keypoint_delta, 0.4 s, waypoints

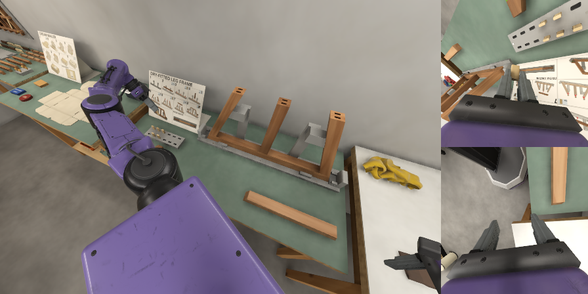R 418 461 -57, -23 97 -12, 38 20 90, 68. L -348 508 623, 49 86 -15, -37 37 85, 18. Base. Head 52 54. Camera 743, 0 81 59, 100 0 0

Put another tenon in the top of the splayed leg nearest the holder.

R500500500500500499500499500 L647408504516482454496493483 B500500500
